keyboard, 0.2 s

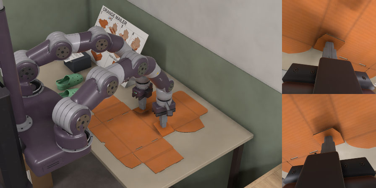R 102 1313 1534, 0 100 0, 91 0 41, 0. L 9 1313 1663, 0 100 1, -65 0 -76, 0. Base. Camera 1349, 0 60 80, 100 0 0

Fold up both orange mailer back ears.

R> a1 f9 w2 L> d2 f9 s3
